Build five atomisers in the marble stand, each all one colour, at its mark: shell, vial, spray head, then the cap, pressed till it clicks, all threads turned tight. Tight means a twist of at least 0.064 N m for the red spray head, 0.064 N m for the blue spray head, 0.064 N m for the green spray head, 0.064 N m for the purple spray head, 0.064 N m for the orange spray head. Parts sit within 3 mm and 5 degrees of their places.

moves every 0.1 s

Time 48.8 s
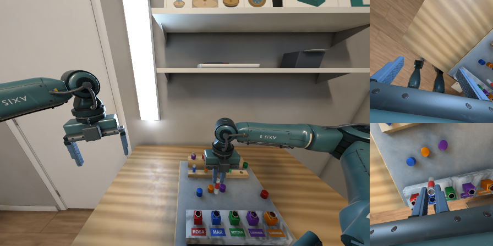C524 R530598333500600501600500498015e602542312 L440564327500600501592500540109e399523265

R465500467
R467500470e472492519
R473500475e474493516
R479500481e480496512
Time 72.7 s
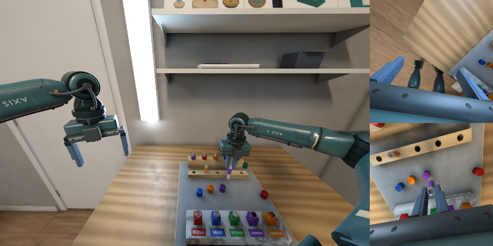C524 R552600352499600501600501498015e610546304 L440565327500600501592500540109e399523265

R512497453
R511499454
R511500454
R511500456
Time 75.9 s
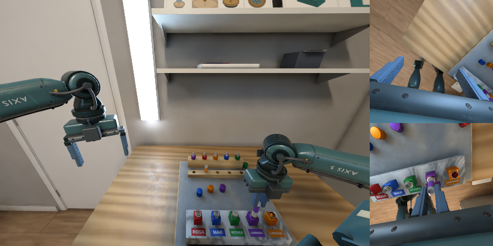C524 R561603316500600500600500498015e625551277 L440564327500600501592500540109e399523265

hold
R500507500
R500515500
R500523500
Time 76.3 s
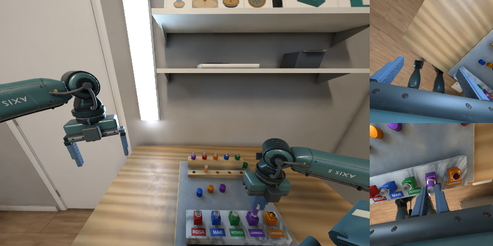C524 R561607316500600500600500498015e625551277 L440564327500600501592500540109e399523265

R500527500
R500522500
R500514500
R500506500
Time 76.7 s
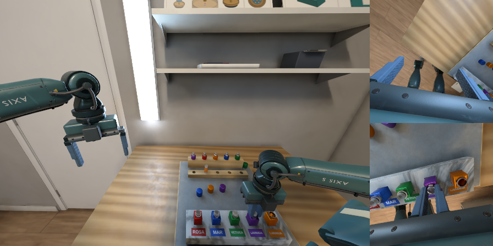C524 R561616316500600500600500497015e625550278 L440564327500600501592500540109e399523265

hold
R500501500
hold
R500501500500500500517
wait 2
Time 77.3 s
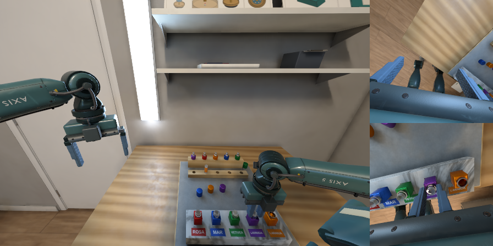C524 R561616316500600501600500497026e625550278 L440564327500600501592500540109e399523265

hold
R500498500
R499488501
R497479506
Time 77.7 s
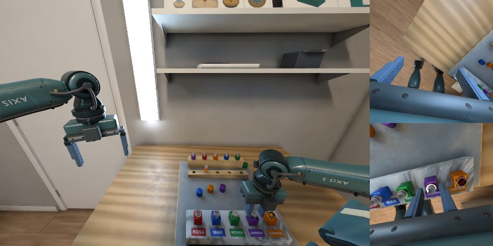C524 R561614316500600501600500498032e625550278 L440564327500600501592500540109e399523265

R489481521
R482489536
R478495544
R476499545
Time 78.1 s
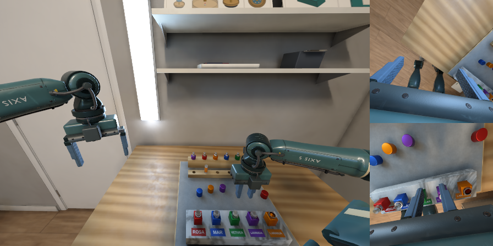C524 R554608329500600500600500497032e619549292 L440564327500600501592500540109e399523264

R476500545e473494541
R477500545e472493537 Le500498500
R477500545e470493533
R477500546
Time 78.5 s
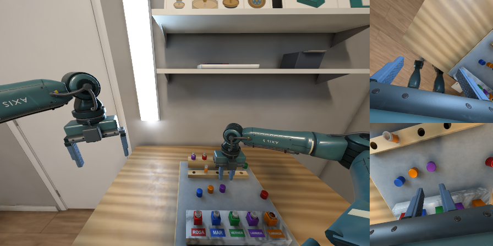C524 R544608350500600500600500498032e606546309 L440565327500600501592500540109e399523265

R477500545
R477501544
R478505541
R482511536
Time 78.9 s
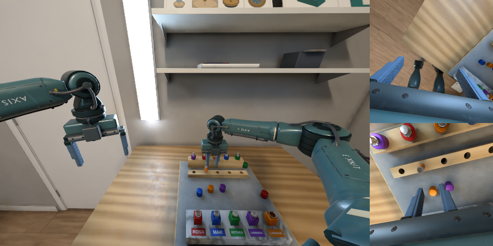C524 R533608369499600500600501498032e590546321 L440564327500600501592500540109e399523265

R489515524
R494516512
R498511504
hold
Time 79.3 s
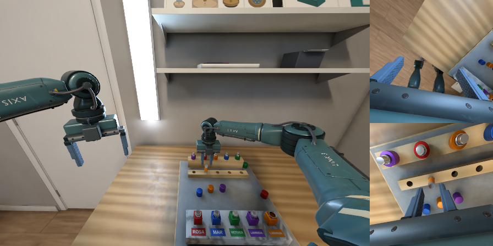C524 R530614376499600500600501497032e583548325 L440564327500600501592500540109e399523264

hold
R501500500
hold
hold
R500505500
